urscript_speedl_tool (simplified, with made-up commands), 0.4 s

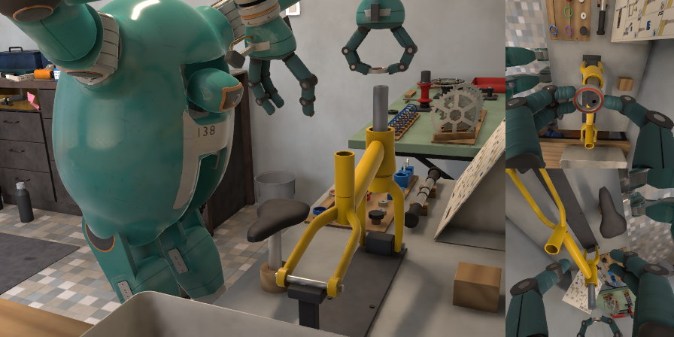R 51 161 852, 26 94 24, -67 0 74, 58, tips 0 -38 145, 12 37 147, -12 37 147. L 237 147 1036, -1 100 0, 89 0 -46, 33, tips 0 25 129, 12 -25 130, -12 -25 130. Base. Camera 522, -2 30 95, 100 6 0

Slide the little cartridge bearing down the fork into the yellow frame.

right: speedl(in_tool([0.000, 0.000, 0.000, 0.00, 0.00, 0.00]), a=5)
right: rq_move(139)
right: set_thumb([0.000, 0.000, 0.000])
right: set_index([0.000, 0.000, 0.000])
right: set_middle([0.000, 0.000, 0.000])
left: speedl(in_tool([-0.039, 0.016, 0.027, 0.00, 0.00, 0.00]), a=5)
left: rq_move(218)
left: set_thumb([0.000, 0.000, 0.000])
left: set_index([0.000, 0.000, 0.000])
left: set_middle([0.000, 0.000, 0.000])
set_base([0.000, 0.000, 0.000])
